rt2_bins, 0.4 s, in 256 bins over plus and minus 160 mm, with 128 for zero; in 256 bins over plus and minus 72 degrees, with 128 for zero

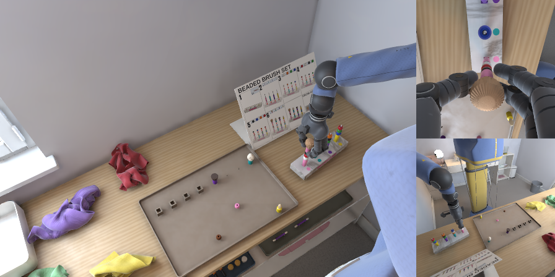R 540 -543 159, 0 0 -100, -99 14 0, 21, tips 0 -23 176, 15 21 178, -15 21 178. Base. Camera 133 215 1258, 50 -36 -79, -64 -77 -6

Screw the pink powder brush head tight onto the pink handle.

0 128 129 128 128 129 203 219 128 128 128 128 128 128 128 128 128 128 128 128
